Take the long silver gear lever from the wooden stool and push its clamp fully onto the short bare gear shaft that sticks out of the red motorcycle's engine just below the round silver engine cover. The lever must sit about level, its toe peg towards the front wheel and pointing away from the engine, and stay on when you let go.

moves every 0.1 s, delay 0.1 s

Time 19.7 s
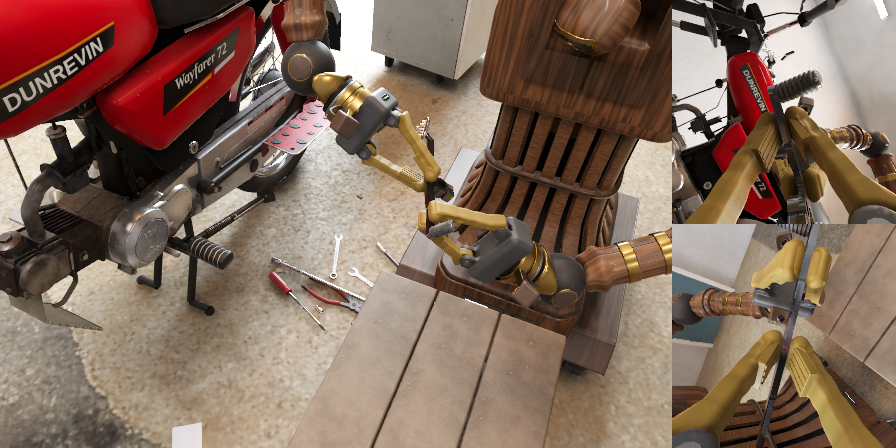C547 R530621386573545449449586503005e494533460 L526619369414450506550414496004e642613377

L501499501500500500529
hold
hold
hold
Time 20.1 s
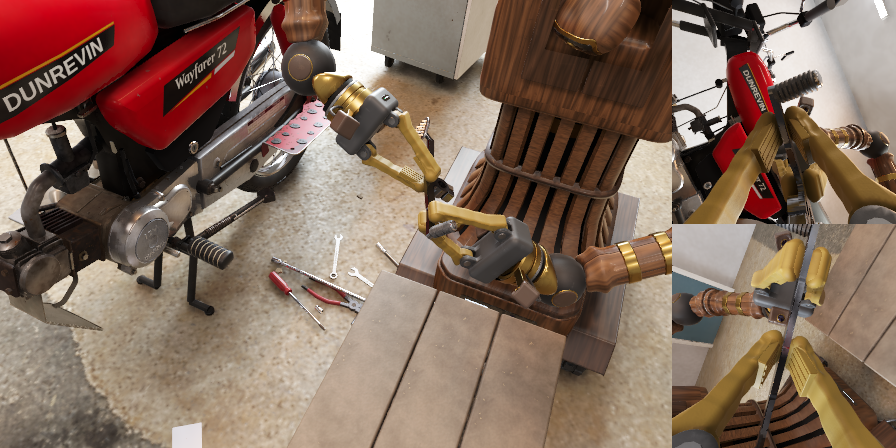C547 R530621386573546449449586503005e494533460 L526619369414450506550414497004e642613377

hold
hold
hold
hold
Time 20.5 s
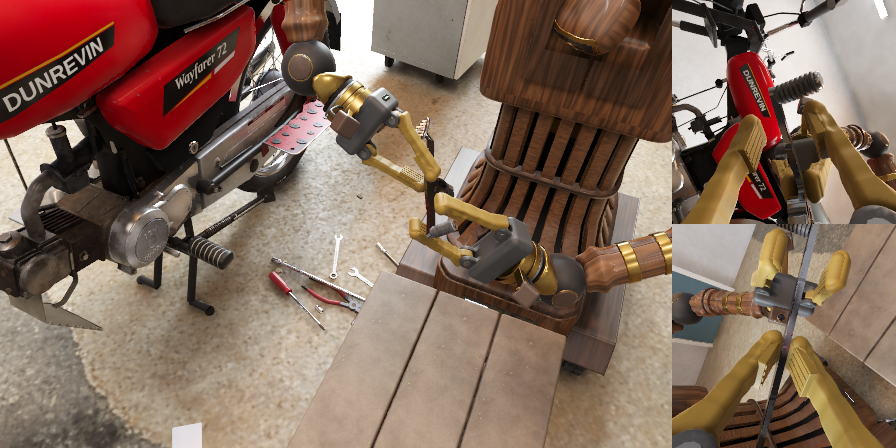C547 R530621386573546449449586502005e494533460 L526619369414450506550414496035e642613377

R495495505 L506502501
R486490511 L515507501
R473488517500501502500 L526513500
R462492521502501506500 L534518500
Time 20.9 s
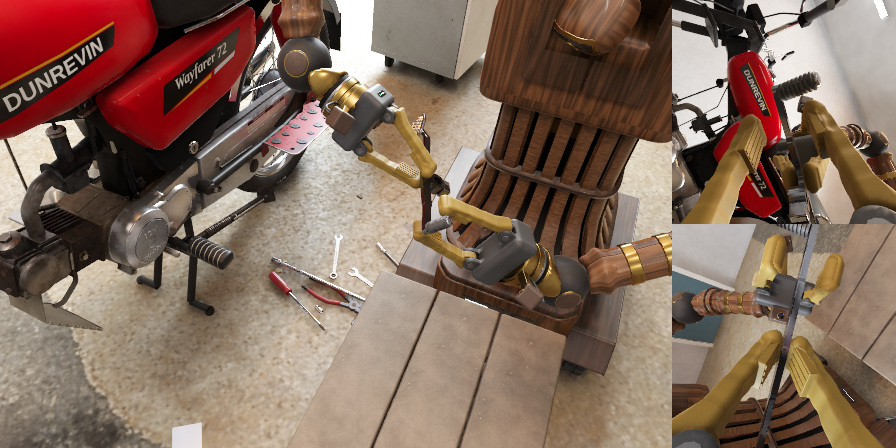C547 R528619388573546449448586503005e494532461 L528620369414450506550414496035e643613377

R453503521506502512500 L538521499
R446518518510503518500 L540522499
R442531515512505523500 L538521499
R440539513514505525500 L534518499
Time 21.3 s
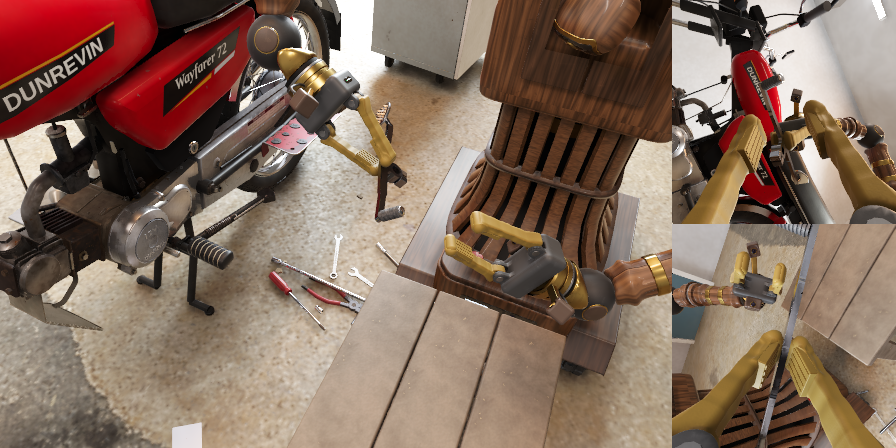C547 R514621393566558451438578509005e495528465 L540627368414450505550413496035e651615376

R440542513514506527500 L526513500
R439542513515505527500
R439542512515505528500
R439542512515505528500
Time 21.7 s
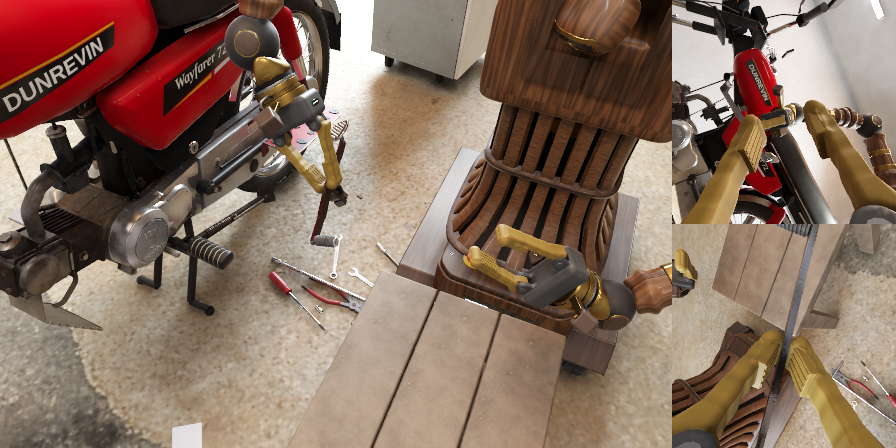C547 R495635397544580459421556524005e498528458 L547631368414450506550414496035e658617376

R439542512514506528500
R439542513514506528500
R439542513514505528500
R439541513515505528500
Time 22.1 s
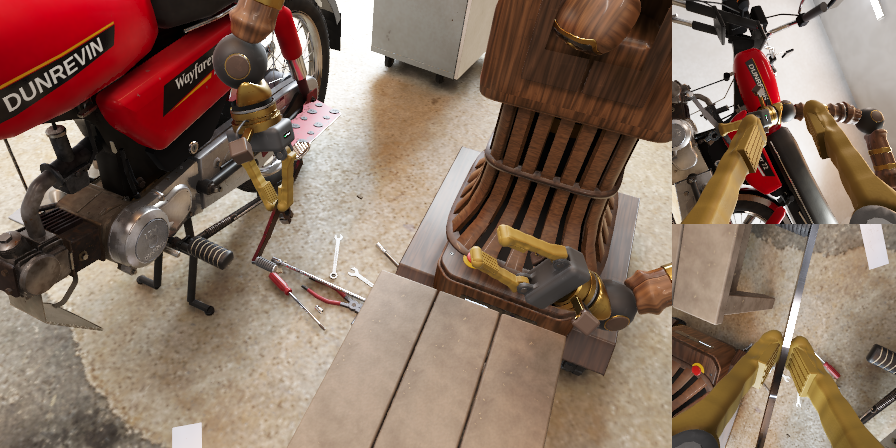C547 R475648401516594471410526536005e502533448 L548632368414450506550414496035e658617376

R441542513514505526500
R443542513513505524500
R447544514511504520500
R453544514510503515500
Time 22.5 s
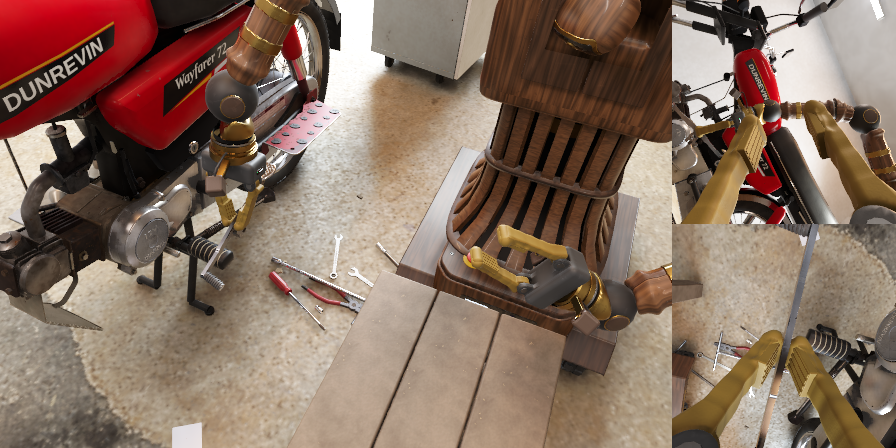C547 R457662405489598486409496542005e507546437 L548632368414450506550414496035e658617376

R460545515508502509500
R467546515505502502500
R473545515503501498500
R479541515501501495500 L501499501
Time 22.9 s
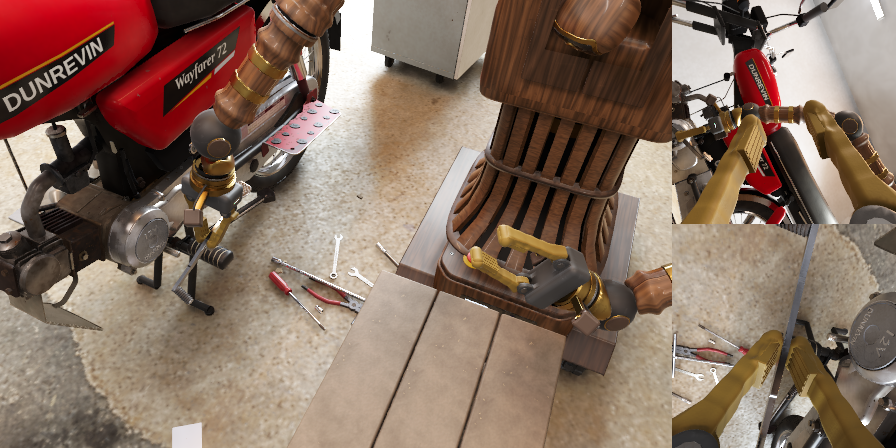C547 R444676409480598495411484544005e506565433 L548632368414450506550413496035e658617376

R485530513
R492517510500500497500
hold
hold
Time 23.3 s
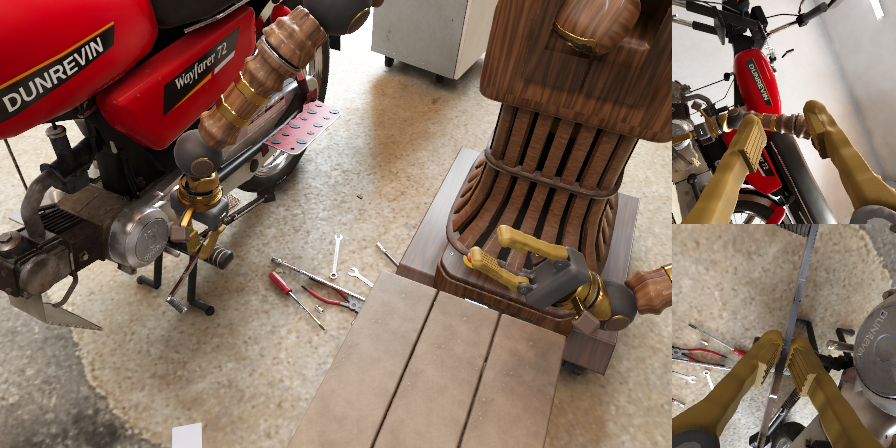C547 R439686412485599496411488544005e501580438 L548632368414450506550414496035e658617376

hold
hold
hold
R494504505495500502500
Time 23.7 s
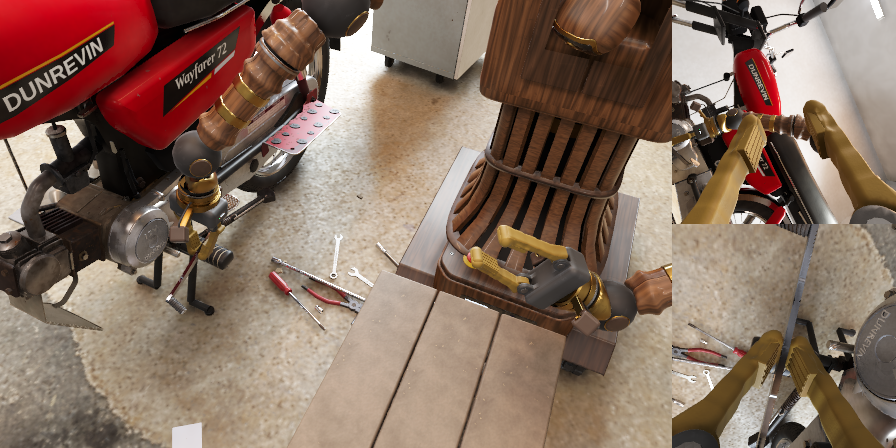C547 R438687412485599496411488544005e500582439 L548632368414450506550414496035e658617376

R487511508490500504500
R481517513488500504500
R480518516489500504500
R481516517492500503500
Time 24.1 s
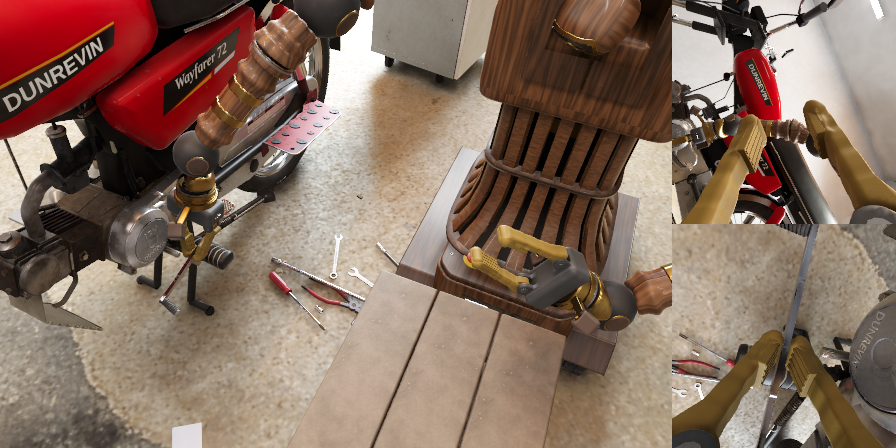C547 R434691414482598488411490544005e497584442 L548632368414450506550414496035e658617376

R484514517495500503500
R487510515
R491506513499500502500
R493502510500500503500
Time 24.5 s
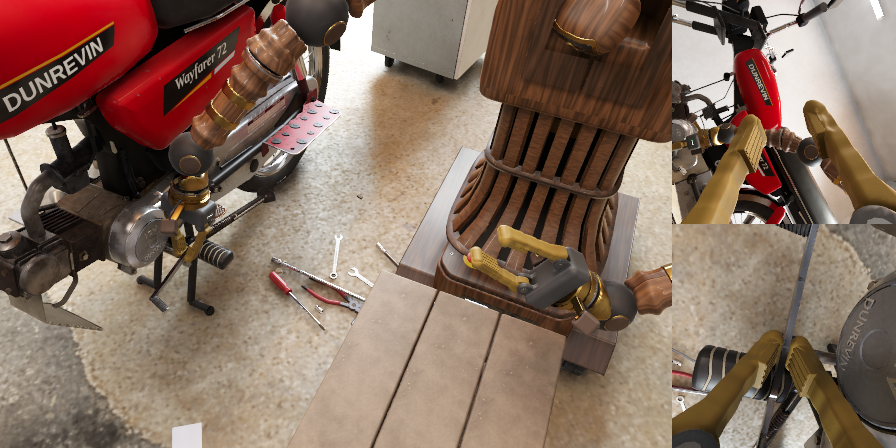C547 R429697418480596482411490545005e493591450 L548632368414450506550414496035e658617376

R495499508501501504500
R495497507502502506500
R497496507503502508500
R498496506503502507500
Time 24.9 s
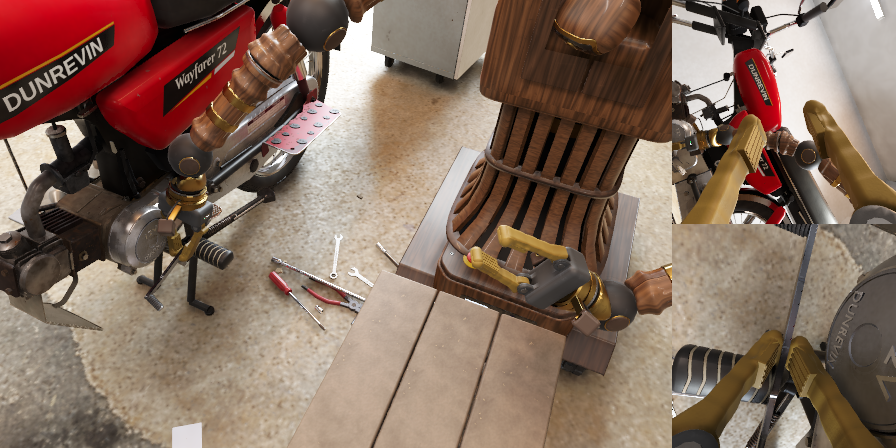C547 R426697420476596484412485546005e493594451 L548632368414450506550414496035e658617376

R500496505502501505500
hold
hold
hold
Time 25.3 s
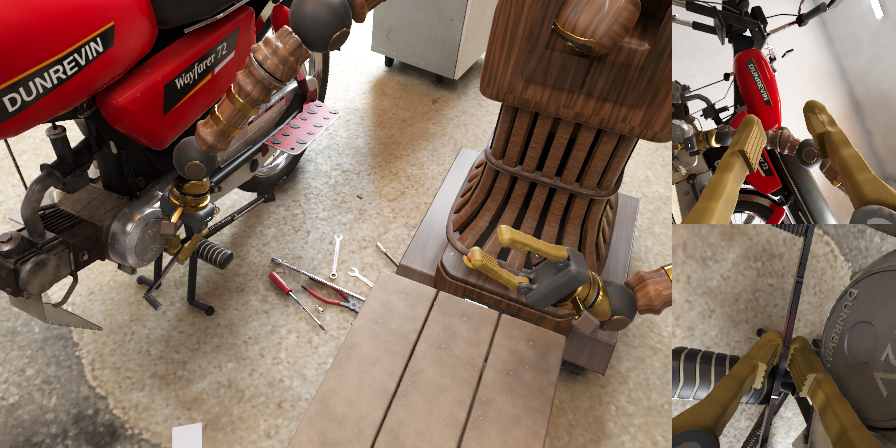C547 R425698420471595486414480546005e494593449 L548632368414450506550414496035e658617376

hold
R499495506498502504500
R497494508496503507500
R496494509492504509500
